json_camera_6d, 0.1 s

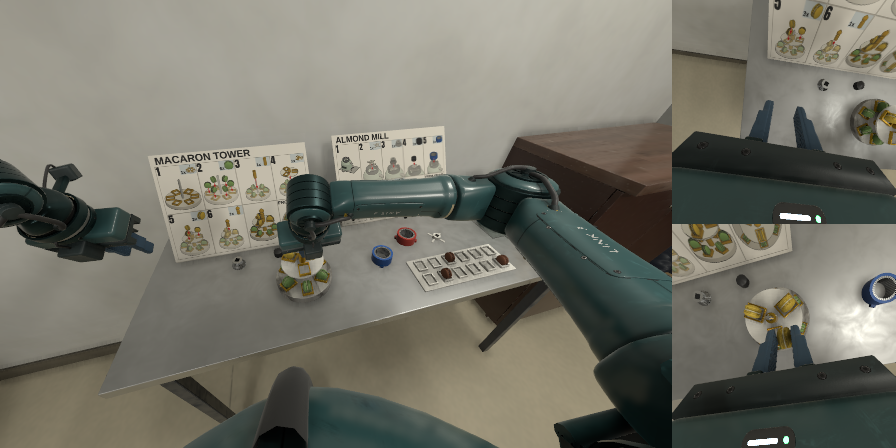R -58 59 502, -9 44 89, 97 -17 18, 20. L -386 47 431, -7 39 92, 99 -11 13, 30. Base. Camera 504, 0 -77 -63
{"right": {"position": [-0.058, 0.059, 0.502], "rotation": [-0.230, -0.884, 0.407, 0.969, -0.167, 0.184], "gripper": 0.020}, "left": {"position": [-0.386, 0.047, 0.431], "rotation": [-0.149, -0.915, 0.374, 0.986, -0.109, 0.125], "gripper": 0.030}, "base": [0.000, 0.000, 0.000]}

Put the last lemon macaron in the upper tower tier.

{"right": {"position": [-0.077, 0.067, 0.502], "rotation": [-0.229, -0.885, 0.405, 0.968, -0.166, 0.186], "gripper": 0.019}, "left": {"position": [-0.386, 0.047, 0.431], "rotation": [-0.149, -0.915, 0.374, 0.986, -0.109, 0.124], "gripper": 0.030}, "base": [0.000, 0.000, 0.000]}
